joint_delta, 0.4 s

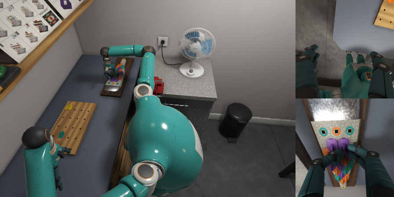R joints 116 126 -99 100 97 -86 6, 328 -621 87, -1 -11 -99, 99 -17 1, 15, tips 0 -16 146, 12 15 147, -12 18 147. L joints 123 72 -54 108 -59 115 -16, 400 189 283, 0 0 -100, 0 -100 0, 126, tips 0 75 145, 12 -74 147, -12 -74 147. Torso joints 412. Base. Camera 53 495 1002, 0 -69 -73, -100 2 -2

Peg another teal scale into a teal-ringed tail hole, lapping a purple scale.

R532444524559506463621499t500500500i500500500m500497500 L502500501499501501500500 T499 B500500500
